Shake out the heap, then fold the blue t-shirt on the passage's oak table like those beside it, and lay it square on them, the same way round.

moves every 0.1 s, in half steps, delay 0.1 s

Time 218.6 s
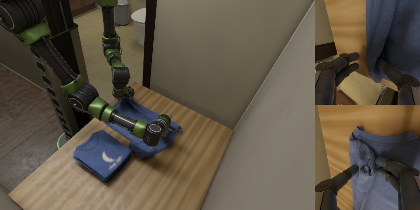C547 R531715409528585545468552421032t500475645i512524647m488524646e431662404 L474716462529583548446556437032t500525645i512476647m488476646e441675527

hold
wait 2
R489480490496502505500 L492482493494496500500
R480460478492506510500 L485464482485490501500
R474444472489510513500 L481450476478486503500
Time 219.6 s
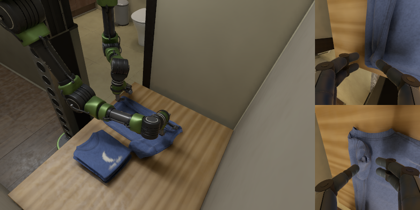C547 R525703402522591535458541419032t500475645i512524647m488524646e427664405 L470705456522590536451543424032t500525645i512476647m488476646e441675527

R487476487496504505500
hold
hold
hold
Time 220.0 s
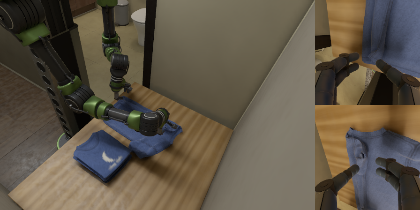C547 R524700401520592533456539419032t500475645i512524647m488524646e427664405 L469703455520592533452539421032t500525645i512476647m488476646e441675527

R499498502
hold
hold
R501498504
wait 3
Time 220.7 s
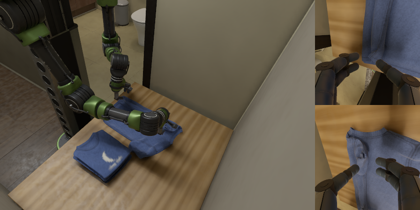C547 R524700401520592533456539419032t500475645i512524647m488524646e427664405 L469703455520592533452539421032t500525645i512476647m488476646e441675527

hold
R507508523t500508500i500492500m500492500
R515516548t500511500i500488500m500488500
R523524569t500508500i500492500m500492500
R526526577t500505499i500496499m500496499
